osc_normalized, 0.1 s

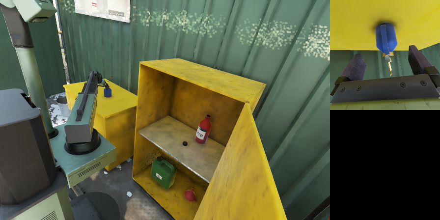R 549 664 206, 52 31 -80, -50 86 0, 94. Base. Camera -195 -628 809, 72 51 -48, 63 -76 14

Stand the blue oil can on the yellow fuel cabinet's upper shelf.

[0.002, 0.002, -0.016, 0.000, 0.000, 0.000, -1.00, 0.000, 0.000, 0.000]
